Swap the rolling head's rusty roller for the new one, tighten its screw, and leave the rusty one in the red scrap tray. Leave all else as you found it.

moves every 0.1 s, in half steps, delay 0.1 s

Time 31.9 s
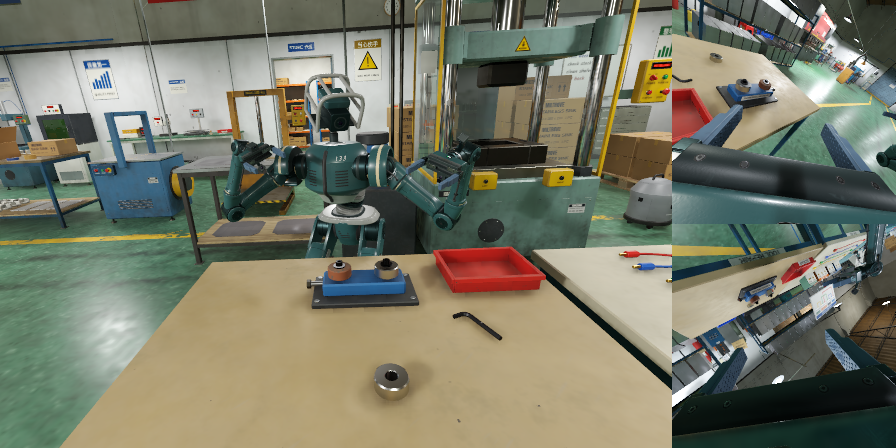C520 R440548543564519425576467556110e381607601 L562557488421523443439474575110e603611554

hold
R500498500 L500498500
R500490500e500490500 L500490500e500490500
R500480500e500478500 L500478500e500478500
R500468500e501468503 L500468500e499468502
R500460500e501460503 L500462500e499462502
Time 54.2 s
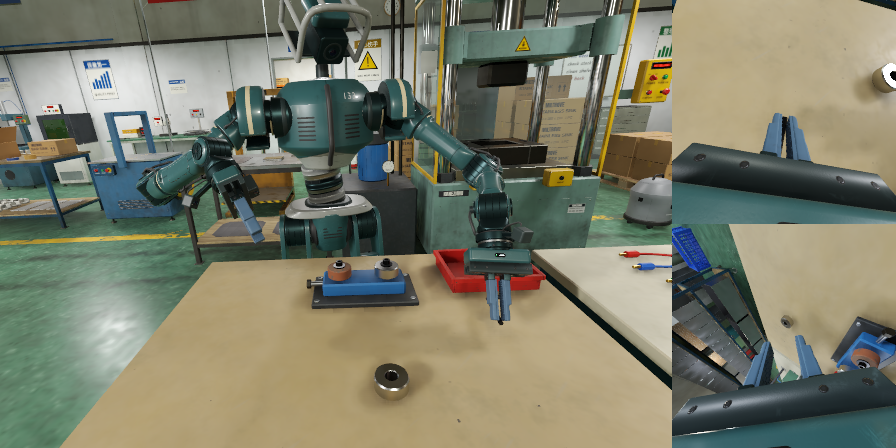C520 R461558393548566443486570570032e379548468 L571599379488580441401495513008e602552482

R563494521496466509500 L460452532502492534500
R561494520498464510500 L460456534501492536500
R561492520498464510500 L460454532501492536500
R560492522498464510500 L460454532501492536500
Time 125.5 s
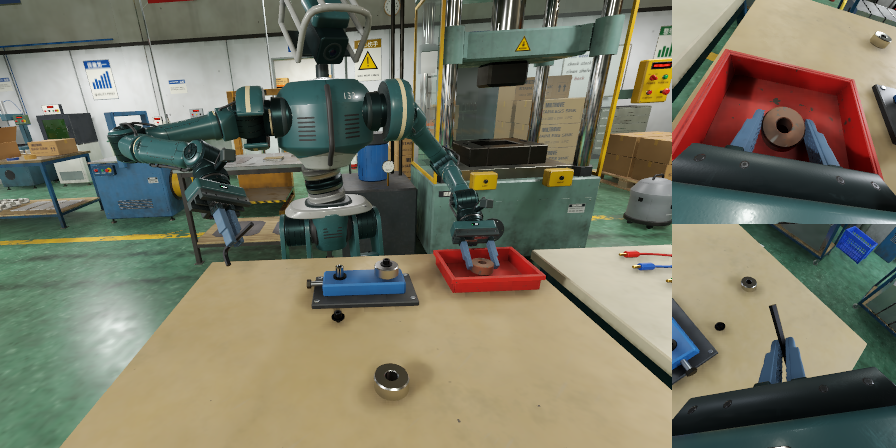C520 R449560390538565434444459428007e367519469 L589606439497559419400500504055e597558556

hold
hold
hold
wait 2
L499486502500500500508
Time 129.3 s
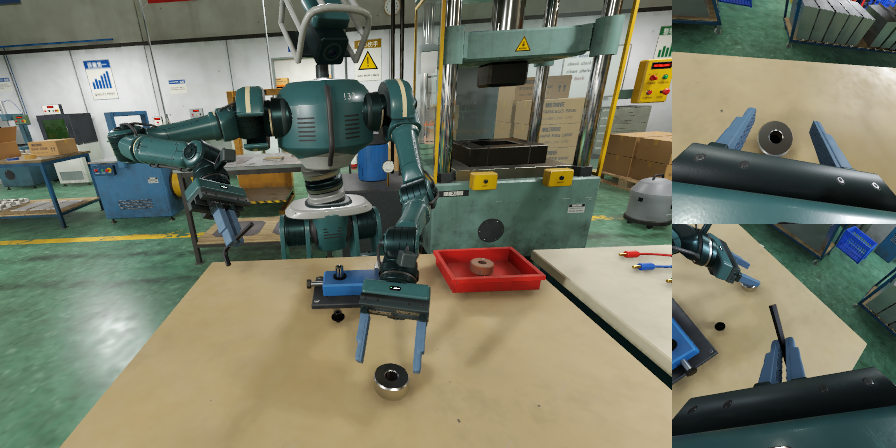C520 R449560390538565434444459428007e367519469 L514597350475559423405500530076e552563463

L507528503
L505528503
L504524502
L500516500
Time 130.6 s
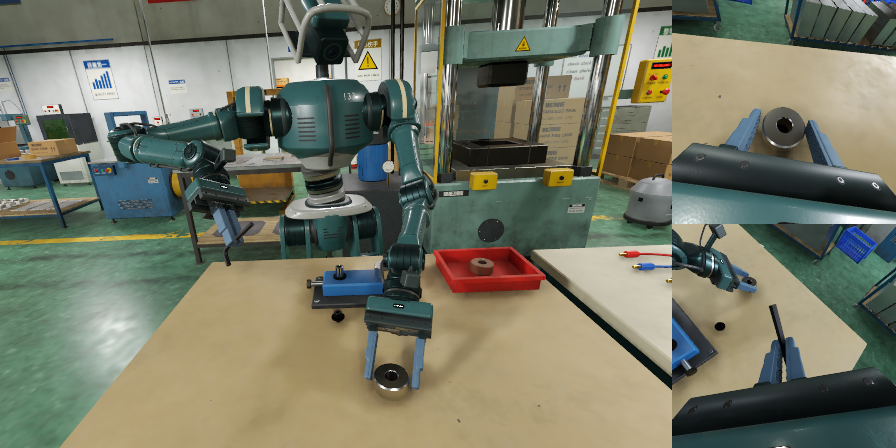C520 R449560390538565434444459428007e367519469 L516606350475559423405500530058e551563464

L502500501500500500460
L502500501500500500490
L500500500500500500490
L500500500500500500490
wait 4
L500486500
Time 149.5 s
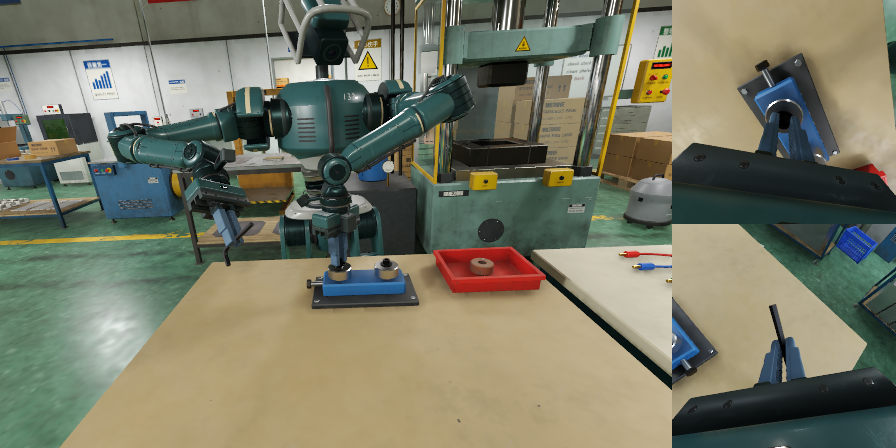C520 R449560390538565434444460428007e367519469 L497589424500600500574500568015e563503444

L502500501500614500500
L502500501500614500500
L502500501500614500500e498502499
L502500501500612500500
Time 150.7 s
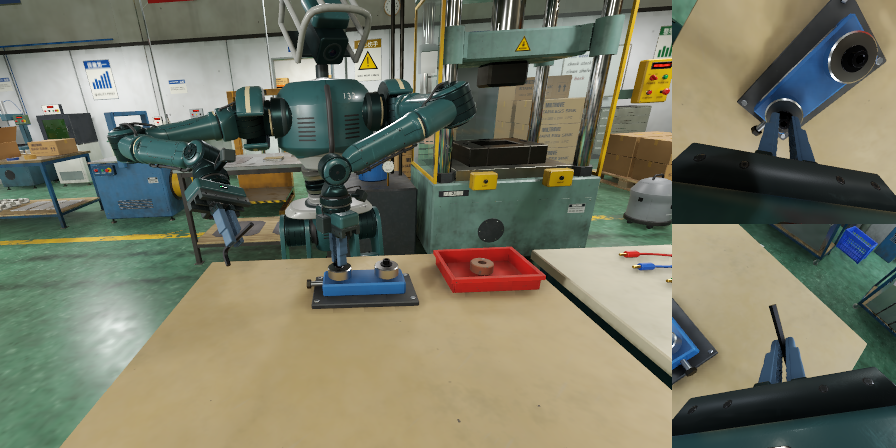C520 R449560390538565434444460428007e367519469 L497589424500600499553500415015e564506444

L502500501501498498509
hold
hold
L498498499500498500500
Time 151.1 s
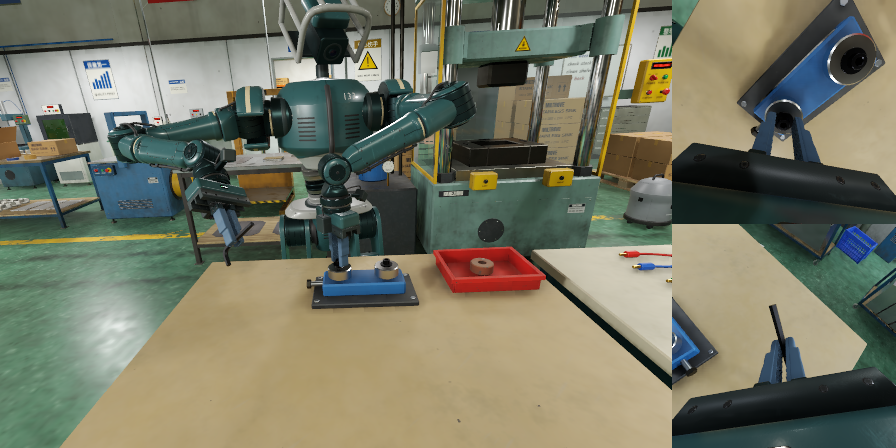C520 R449560390538565434444459428007e367519469 L498589424501600500553500415024e564506444

L498498499500484500500
L500498500500466500500
L500498500500436500500e502494501
L500500500500408500500
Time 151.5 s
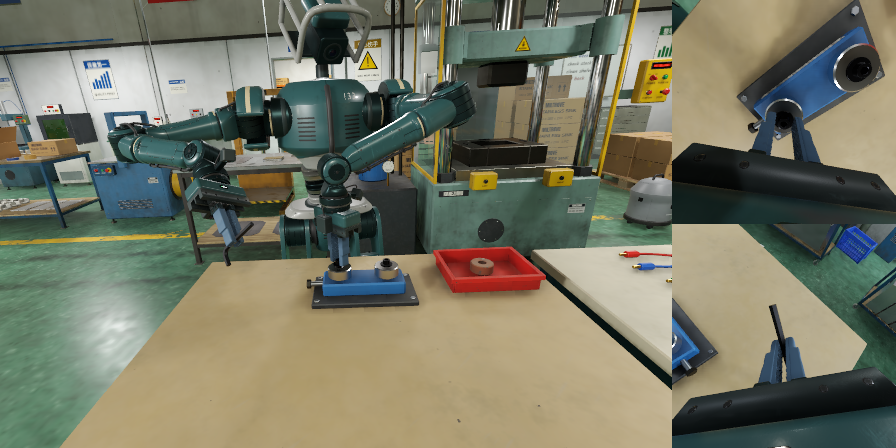C520 R449560390538565434444459428007e367519469 L497589424501600500567500426024e564506444

L500500500500396500500
L500500500500394500500e496488500
L500500500500394500500
L500500500500392500500
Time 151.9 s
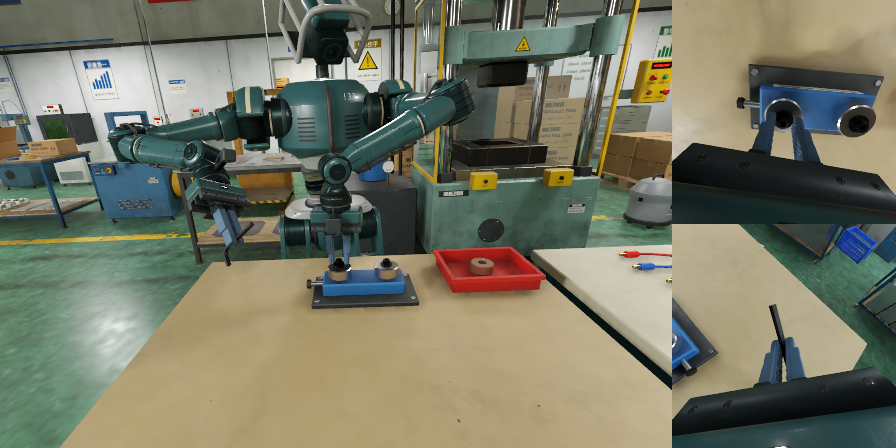C520 R449560390538565434444460428007e367519469 L497589424500600500600500493024e563504444

L500500500500392500500
L500500500500394500500
L500500500501394498500
L500500500501394498500
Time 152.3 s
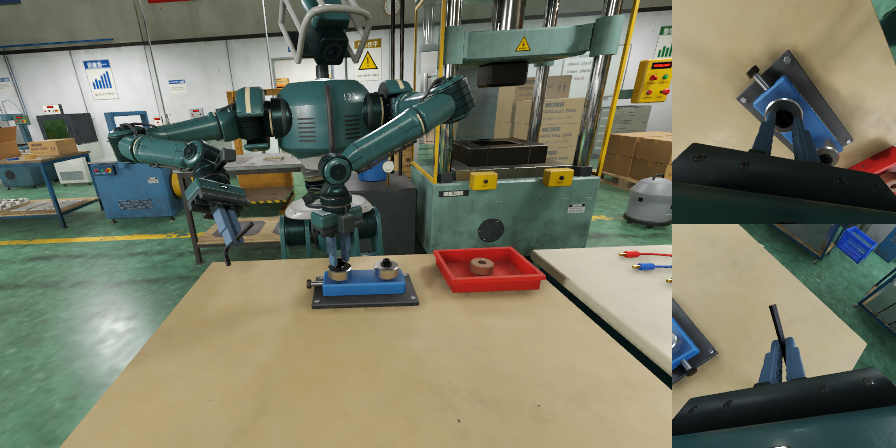C520 R449560390538565434444459428007e367519469 L497589424500600500576500566024e563503444

L500500500498394499500
L500500500498394499500
L500500500500394500500e496488500
L500500500500392500500
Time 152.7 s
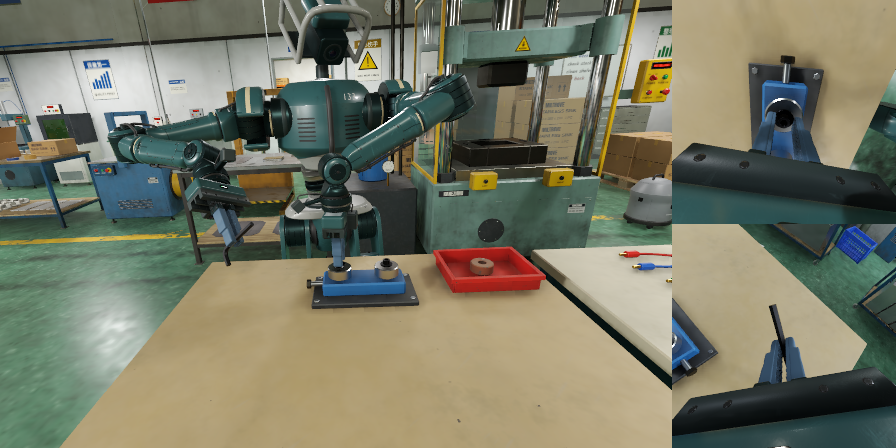C520 R449560390538565434444459428007e367519469 L497589424500600500507500600024e563502444

L500500500500392500500
L500500500501394498500
L500500500501394498500
L500500500498394499500
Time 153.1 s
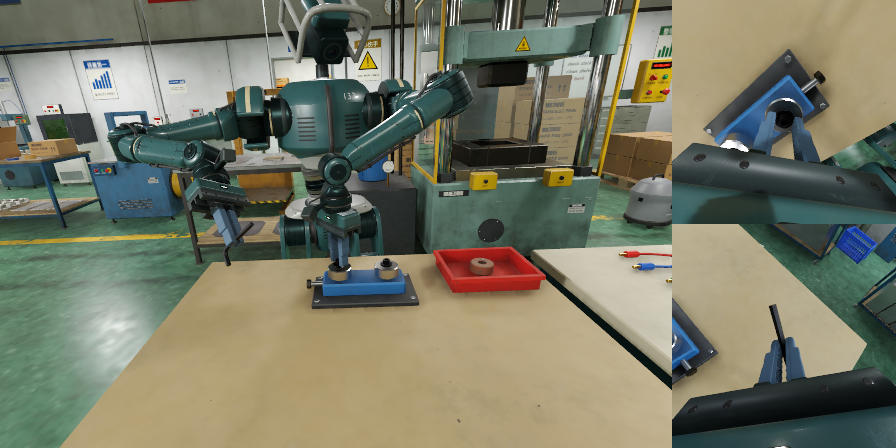C520 R449560390538565434444459428007e367519469 L497589424500600501434500576024e562500444

L500500500498392499500e493484501
L500500500500392500500
L500500500500394500500
L500500500500394500500
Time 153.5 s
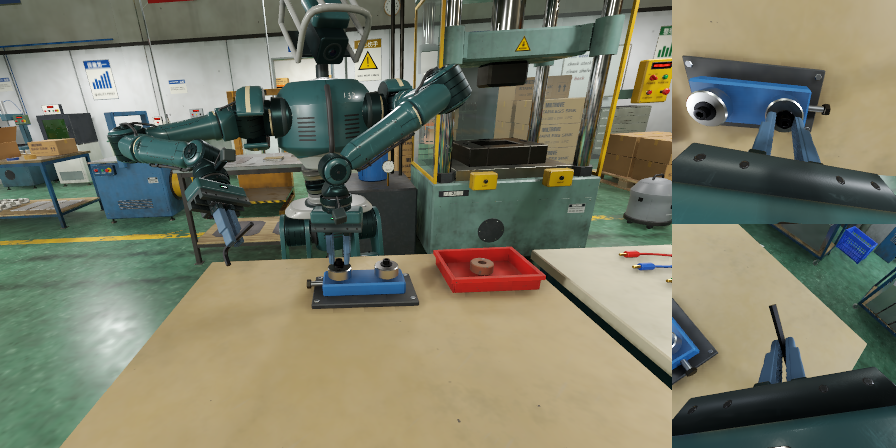C520 R449560390538565434444459428007e367519469 L497589424500600500400500506024e560498444

L500500500501394498500e488486501
L502500501501394498500
L500498500500392500500
L500500500500392500500
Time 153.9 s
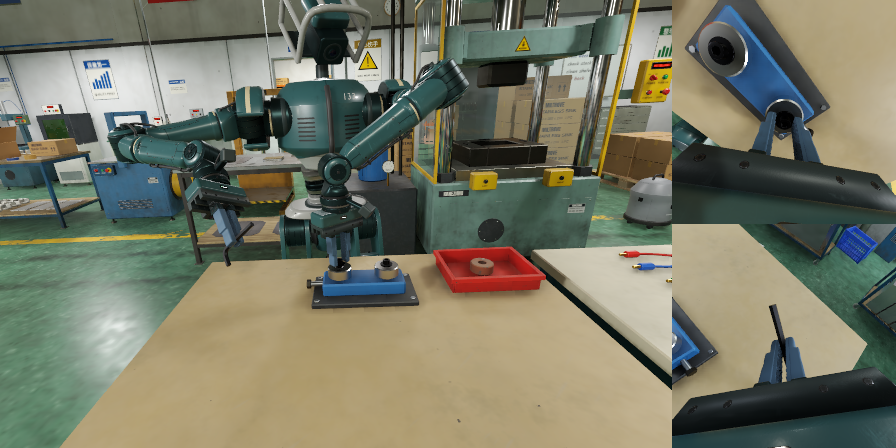C520 R449560390538565434444460428007e367519469 L497589424500600500425500434024e558495444

L500500500501394498500
L500500500501402498500
L500500500500438500500e488484503
L500500500500476500500
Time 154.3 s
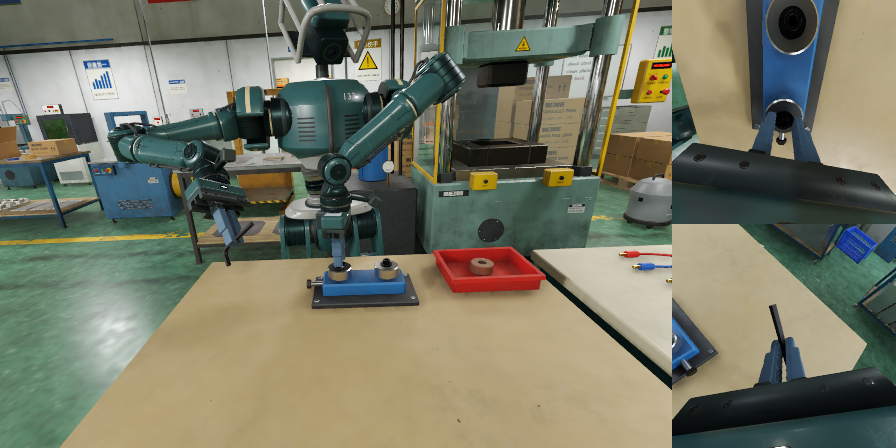C520 R449560390538565434444459428007e367519469 L497589424500600500488500401024e556492444

hold
hold
L500500500500500500476
hold
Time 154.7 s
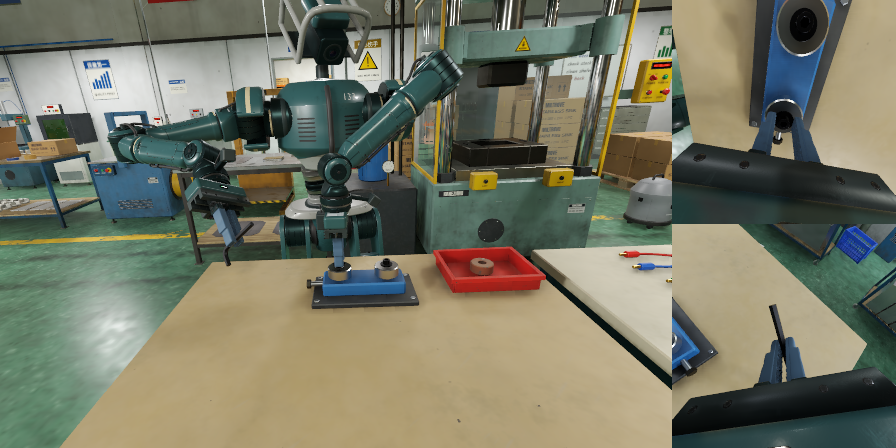C520 R449560390538565434444459428007e367519469 L497589424500600500492500400024e555491445

hold
hold
L500500500500508500500
L500500500500546500500
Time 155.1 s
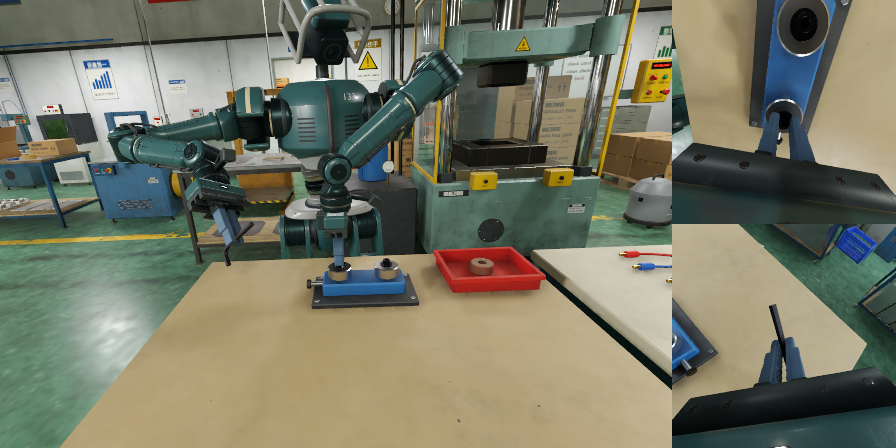C520 R449560390538565434444459428007e367519469 L497589424500600500492500400015e555491445

L500500500500586500500
L499500502499604502500
L499500502499608502500
L501500503502610501500
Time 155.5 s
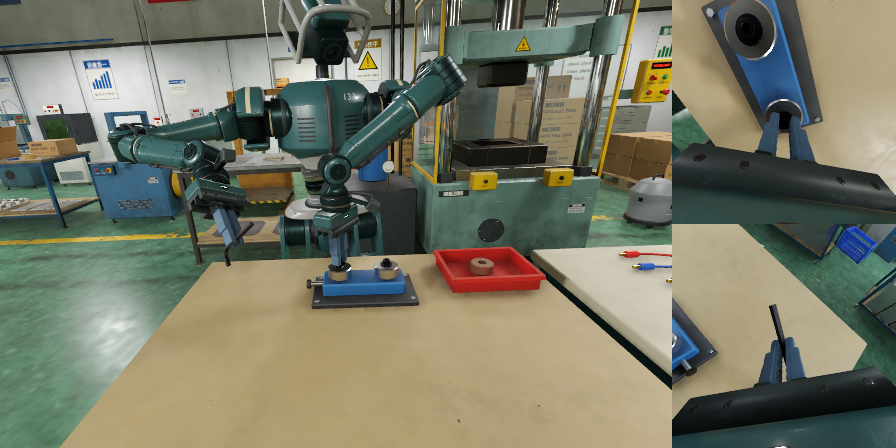C520 R449560390538565434444460428007e367519469 L497589423500600500436500423015e557493444

L501500503502610501500
L501500503502610501500
L501500503500610500500
L501500503500608500500e503506499
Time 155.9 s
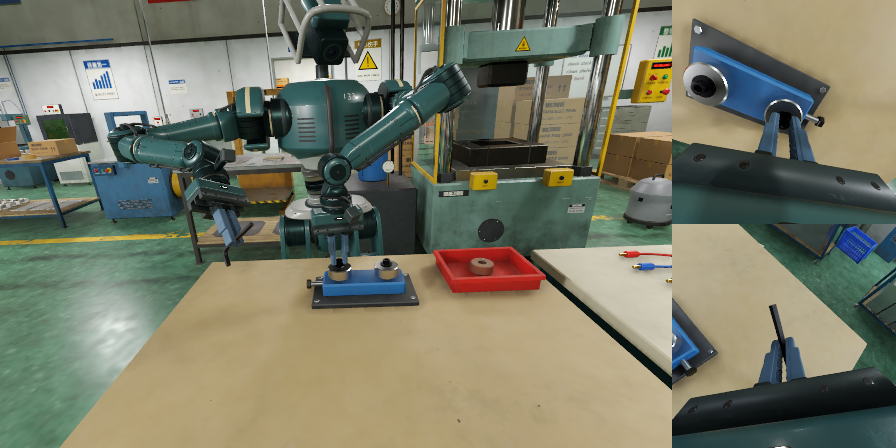C520 R449560390538565434444460428007e367519469 L497589423500600500400500493015e560497444

L503500504500608500500
L503500504500610500500
L503500504502610501500
L504498502503608499500
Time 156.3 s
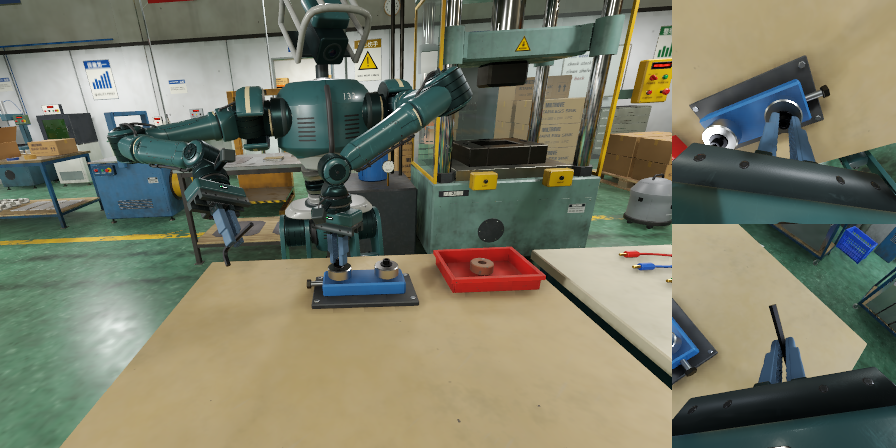C520 R449560390538565434444460428007e367519469 L497589423500600500426500567015e561499444

L504498502500608500500
L504498502500610500500
L504498502500610500500e500500500
L504498502500608500500
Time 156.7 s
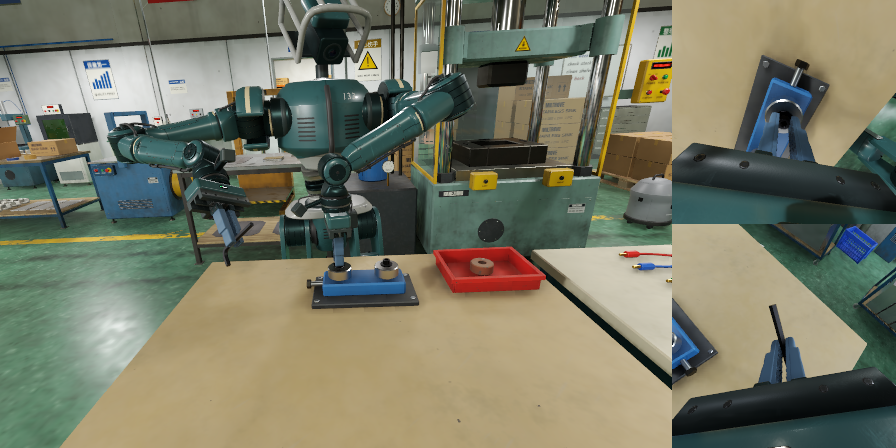C520 R449560390538565434444460428007e367519469 L497589424499600500497500600015e562502444

L504498502500610500500
L504498500500610500500
L503498499500608500500
L503498499500608500500
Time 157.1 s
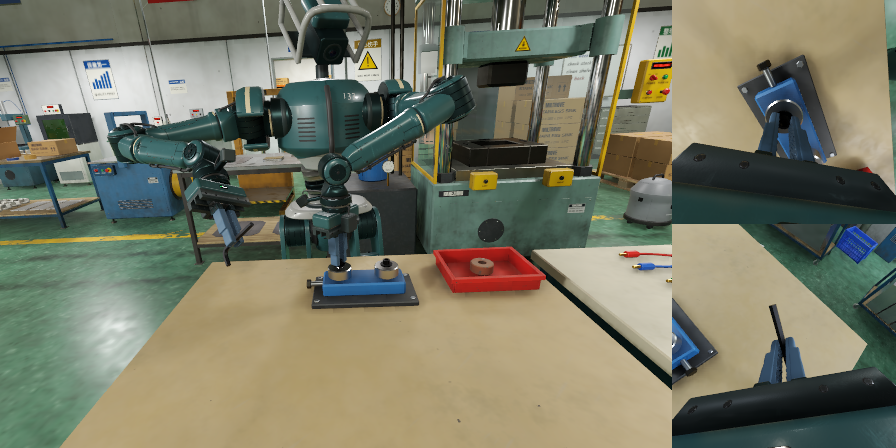C520 R449560390538565434444460428007e367519469 L497589424499600500570500572015e563503444

L503498499500610500500
L503498499498610499500e500500500
L503498499498608499500
L503498499500608500500
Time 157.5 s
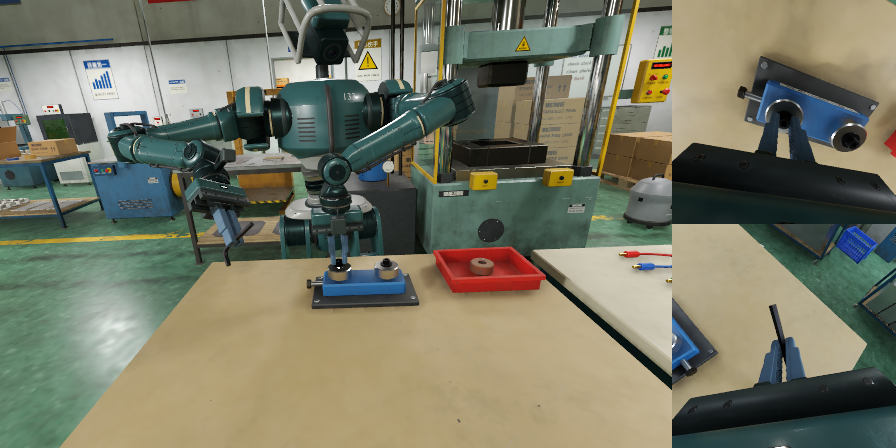C520 R449560390538565434444459428007e367519469 L497589424500600500600500500015e563505444

L503498499500610500500
L501498498500610500500
L500498500500602500500e502494501
L500498500500564500500
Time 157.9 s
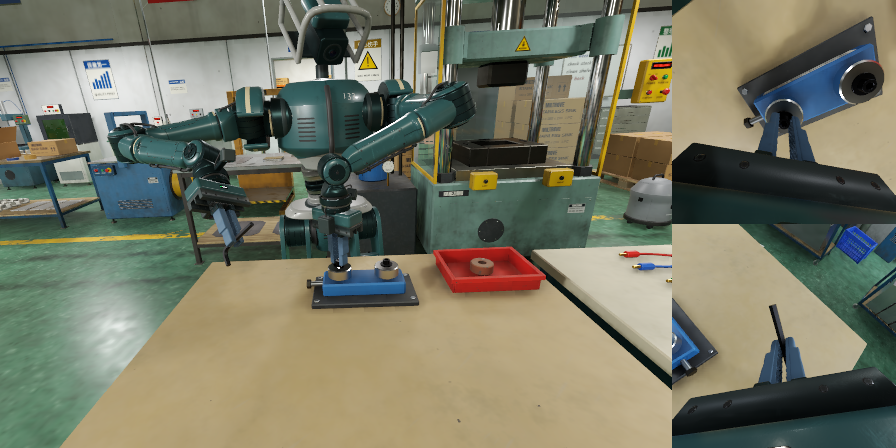C520 R449560390538565434444459428007e367519469 L497589424500600500569500428015e564506444

L500498500500524500500
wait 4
L500496500
hold
hold
L500496500500500500510
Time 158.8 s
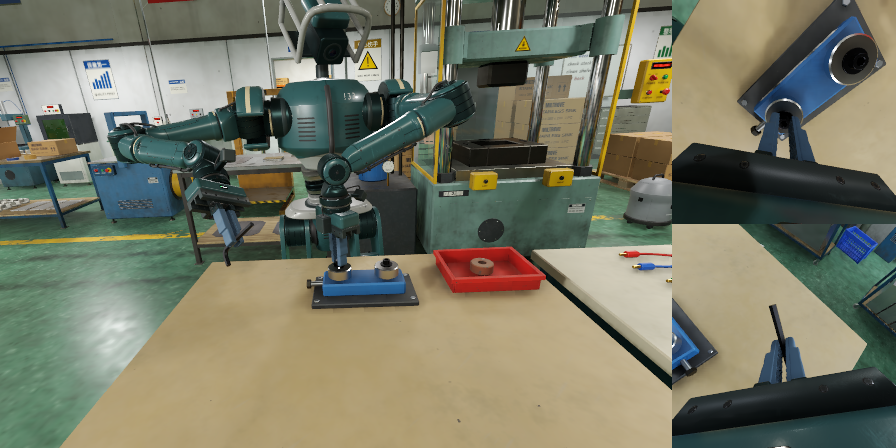C520 R449560390538565434444460428007e367519469 L497589424500600500554500416015e564505444

L500496500500500500509
hold
hold
L500500500500492500500
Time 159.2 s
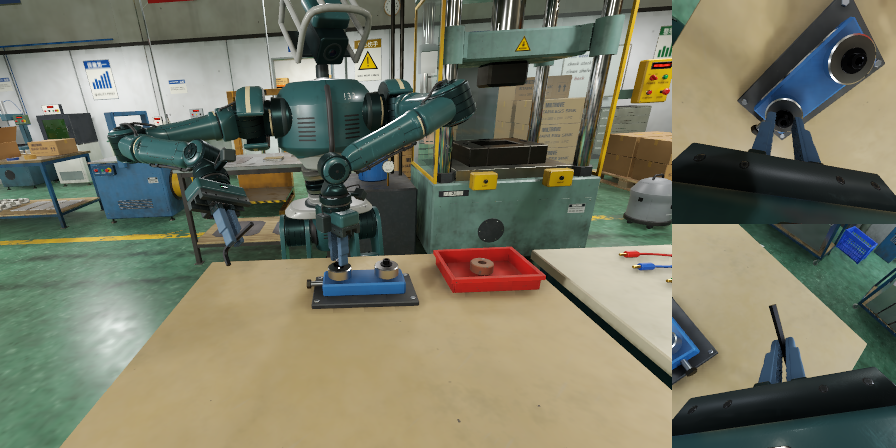C520 R449560390538565434444459428007e367519469 L497588424500600500554500416024e564505444

L500502500500478500500
L500502500500452500500
L502502501500420500500
L500500500500400500500
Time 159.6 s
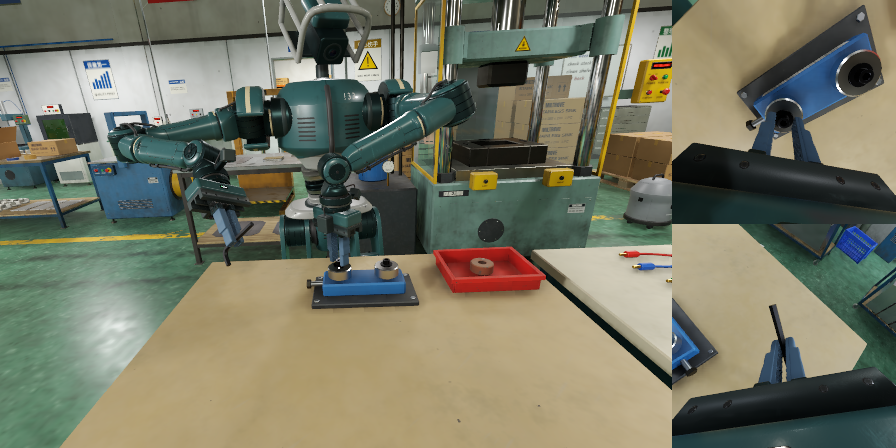C520 R449560390538565434444459428007e367519469 L497589424500600500574500433024e564505444

L500500500500394500500
L500500500500394500500
L500500500500394500500e496488500
L500500500501394498500
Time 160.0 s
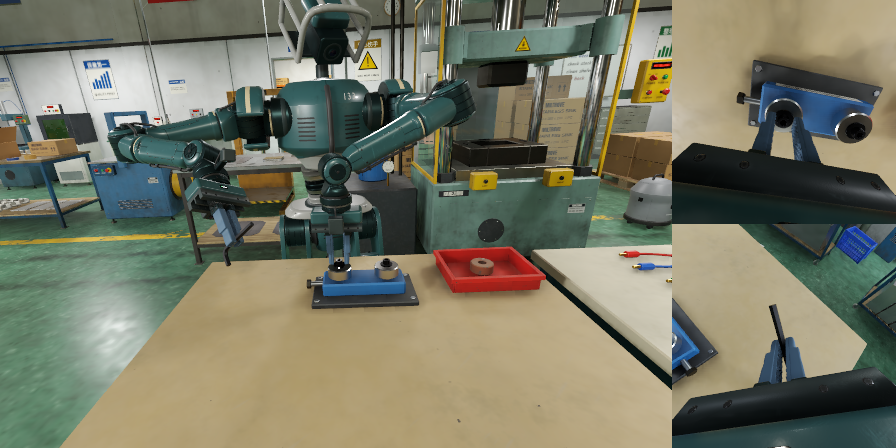C520 R449560390538565434444459428007e367519469 L497589424500600500600500504024e564505444

L500500500501394498500
L499500502500394500500
L500500500498394499500
L500500500498394499500
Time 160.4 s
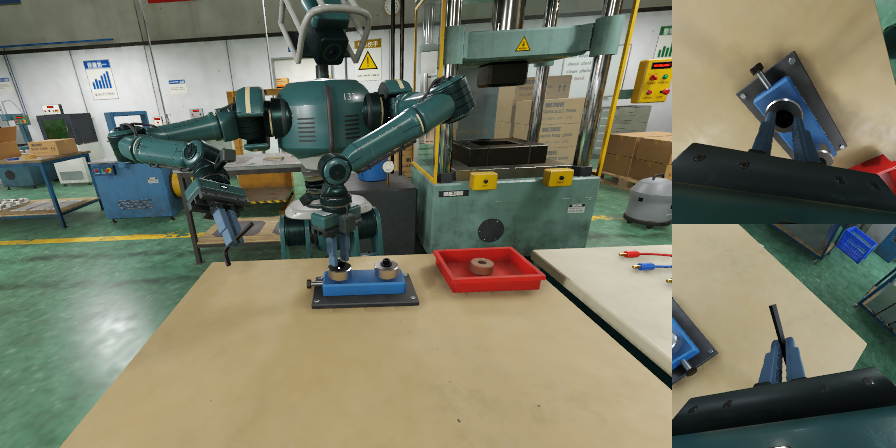C520 R449560390538565434444459428007e367519469 L497589424500600500568500573024e563503444

L500500500500394500500
L500500500500394500500
L500500500500394500500e496490500
L500500500500394500500
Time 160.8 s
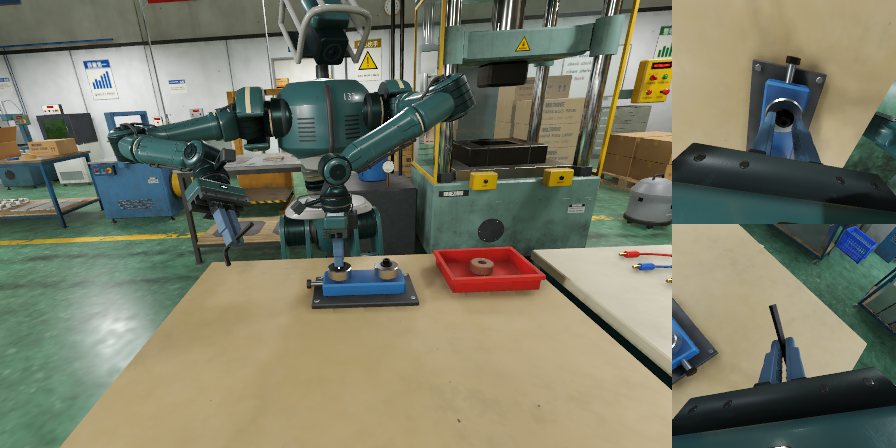C520 R449560390538565434444459428007e367519469 L497589424500600500497500600024e563502444

L500500500501394498500
L502500501501392498500
L500500500500392500500
L500500500498394499500e493484501
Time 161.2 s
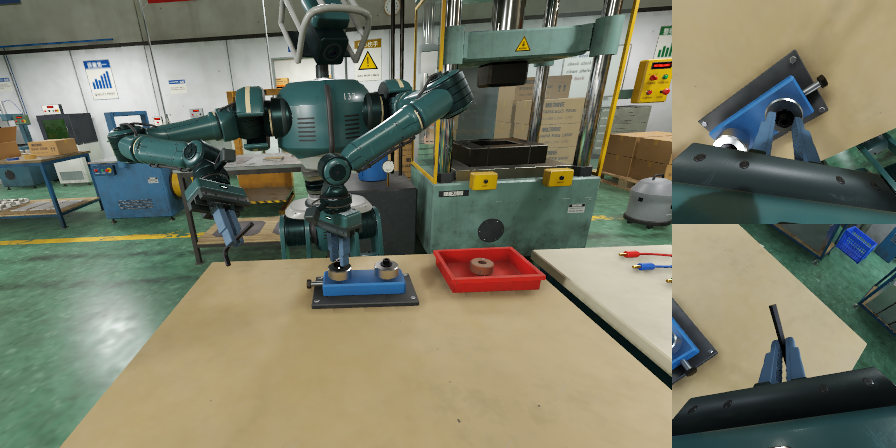C520 R449560390538565434444459428007e367519469 L497589424500600500427500568024e561500444

L500500500498394499500
L500500500500394500500
L500500500500394500500
L500498500501394498500
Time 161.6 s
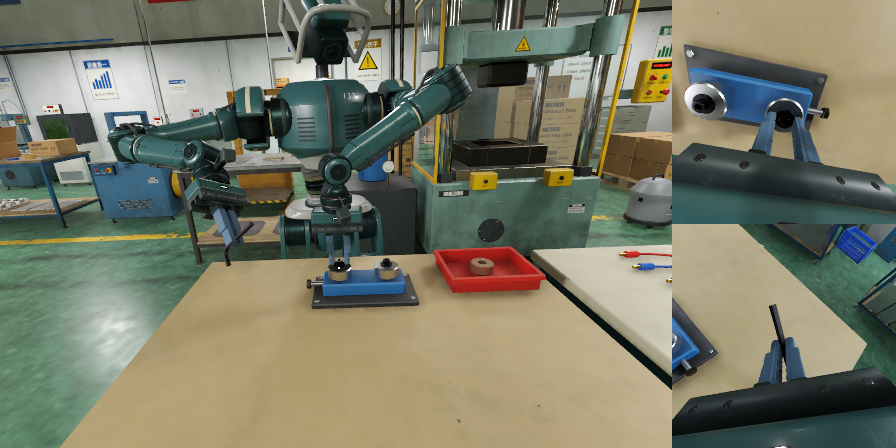C520 R449560390538565434444459428007e367519469 L497589424500600500400500496024e560498444

L499500502501394498500e488484501
L500500500500394500500
L500500500500394500500
L502500501500394500500
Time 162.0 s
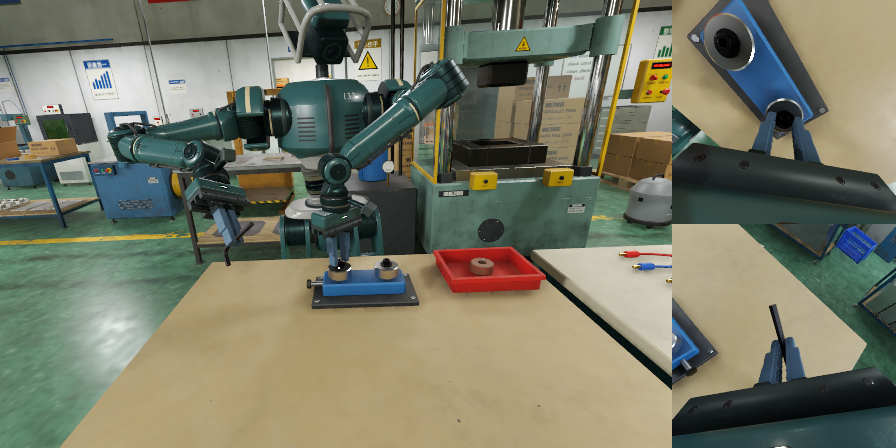C520 R449560390538565434444459428007e367519469 L497589424500600500432500427024e558495444

L500500500501394498500
L500500500501416498500
L500500500500458500500
hold
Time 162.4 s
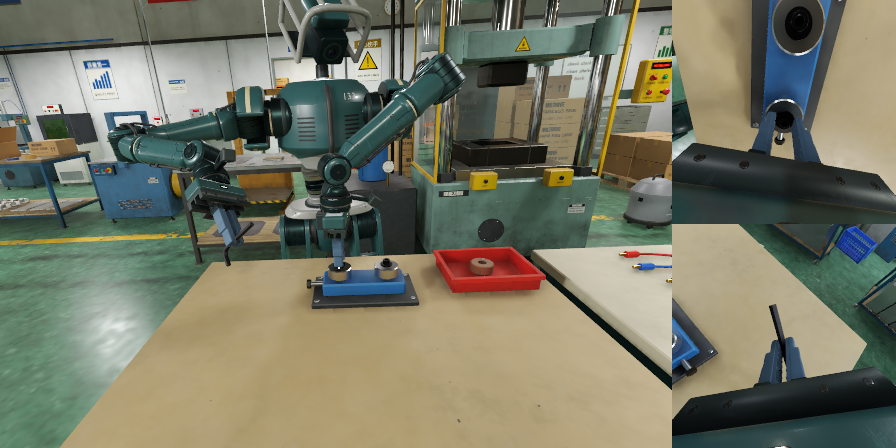C520 R449560390538565434444459428007e367519469 L497589424500600500491500400024e556492444

L500500500500500500500
hold
L500500500500500500476
hold
hold
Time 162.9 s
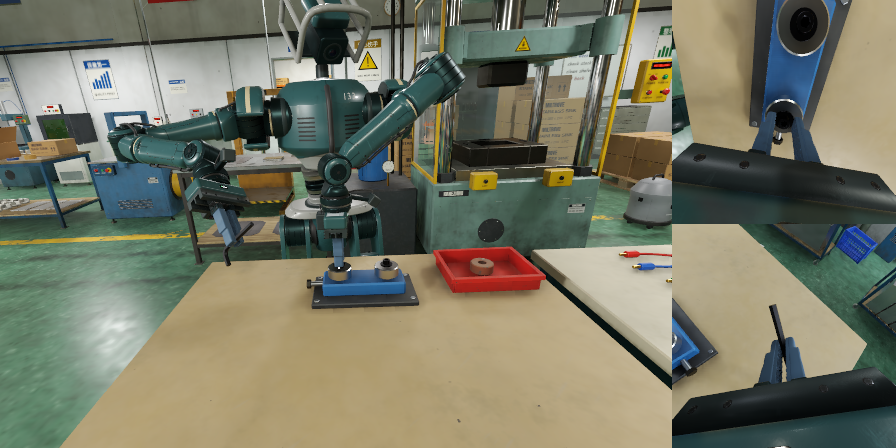C520 R449560390538565434444459428007e367519469 L497589424500600500492500400022e556492444

hold
L500500500500524500500
L500500500500568500500
L500500500500598500500
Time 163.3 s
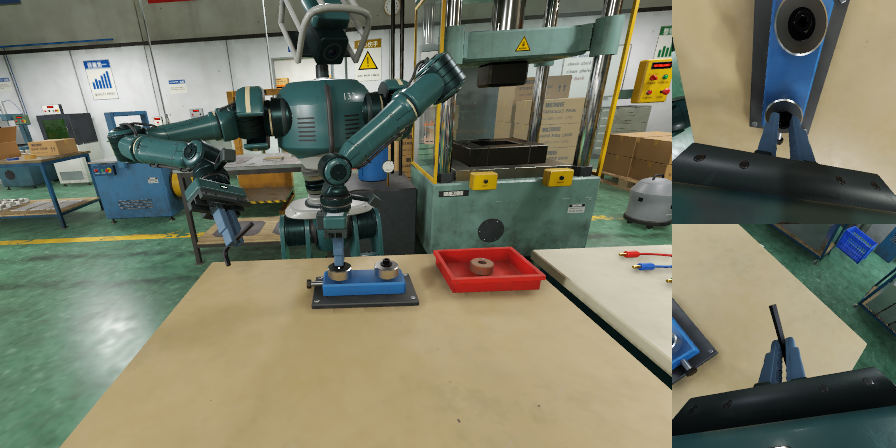C520 R449560390538565434444459428007e367519469 L497589424500600500486500401015e557492444

L499500502500608500500
L499500502500610500500e507510499
L501500503502610501500
L501500503502608501500
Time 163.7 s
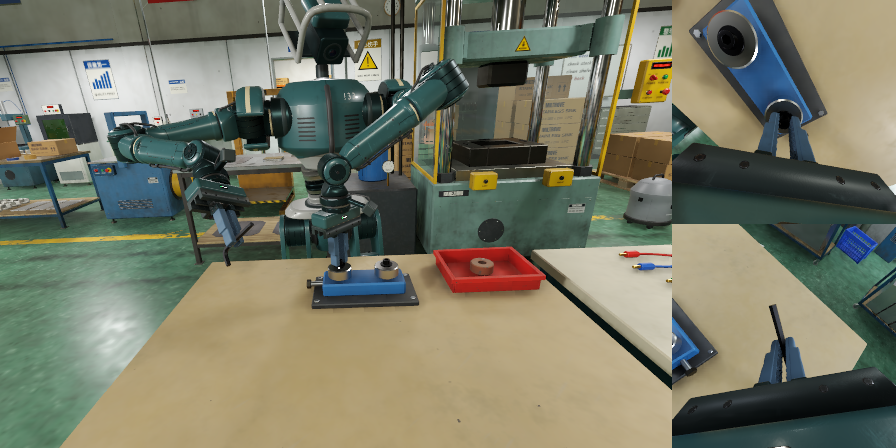C520 R449560390538565434444460428007e367519469 L497589423500600500422500438015e558495444

L501500503502610501500
L501498503502610501500
L501498503502610501500e504506500
L503498504499610502500
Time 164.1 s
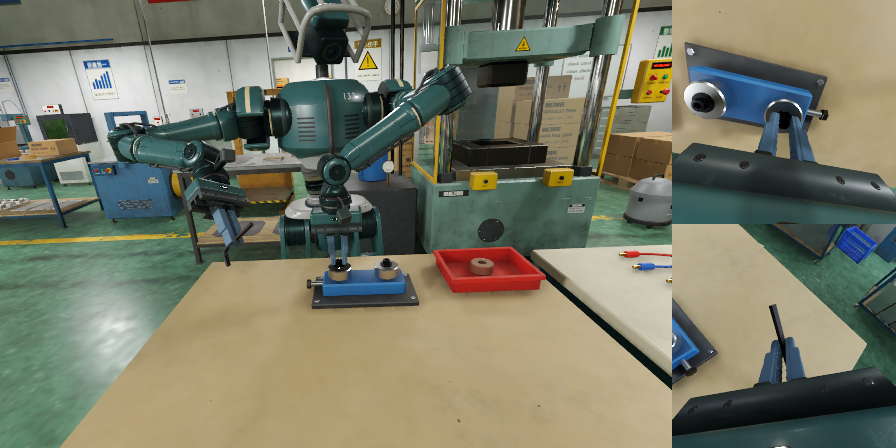C520 R449560390538565434444460428007e367519469 L497589423500600500401500513015e560499444

L503498504499610502500
L503498504502608501500
L503498504503608499500
L504498502501610498500
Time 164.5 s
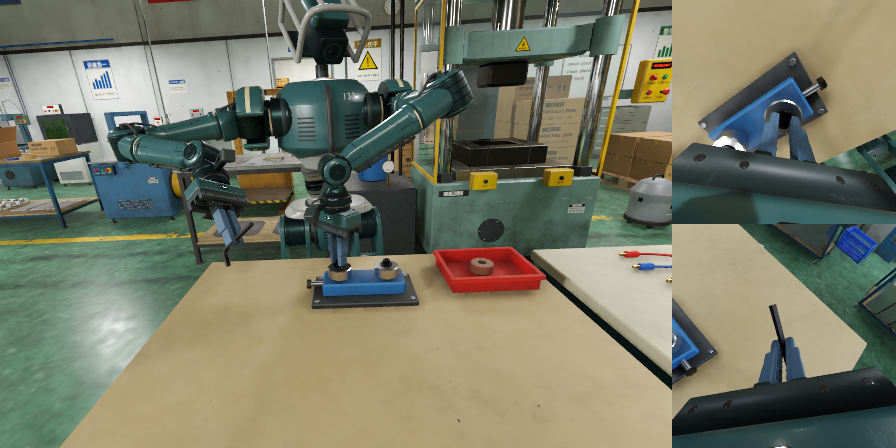C520 R449560390538565434444460428007e367519469 L497589423499600500441500581015e562500444

L504498502500610500500
L504498502500610500500e500500500
L504498502500608500500
L504498500501610498500
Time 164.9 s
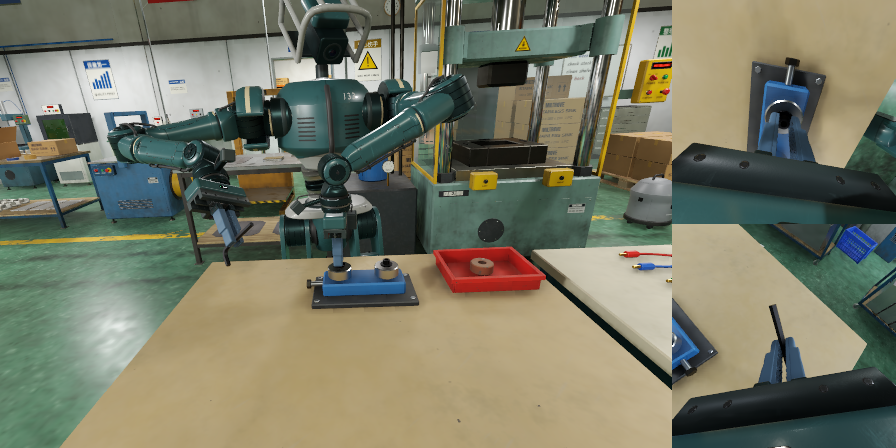C520 R449560390538565434444460428007e367519469 L497589424499600500518500598015e562502444

L504498500500610500500
L504498500500610500500
L503498499500610500500
L503498499500608500500
